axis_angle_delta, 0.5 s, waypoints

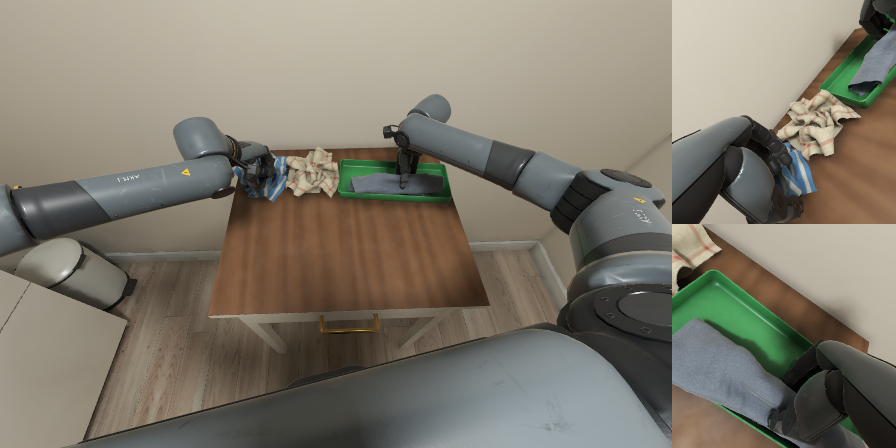R 603 -322 848, -44 14 -89, 84 -28 -46, 13, tips 17 30 124, 25 61 125, 6 58 124, -13 55 121. L 623 62 929, 1 0 -100, -86 51 -1, 36, tips 16 -21 124, 26 -73 124, 6 -73 125, -15 -73 121. Base. Head -13 56. Camera 119 -16 1438, 54 -12 -83, -22 -98 0

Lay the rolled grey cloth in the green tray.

right position: 0.3 -0.1 -0.1; rotation: -0.49 -0.86 -0.13 0.4; gripper: 0.0; thumb: 0.0 0.4 -0.1; index: 0.0 -0.1 -0.1; middle: 0.0 0.0 0.0; ring: 0.0 -0.1 -0.1
left position: 0.0 0.0 0.0; rotation: -0.08 1.00 -0.04 0.5; gripper: 3.6; thumb: 0.0 0.0 0.0; index: 0.0 0.0 0.0; middle: 0.0 0.0 0.0; ring: 0.0 0.0 0.0
base: 0.0 0.0 0.0
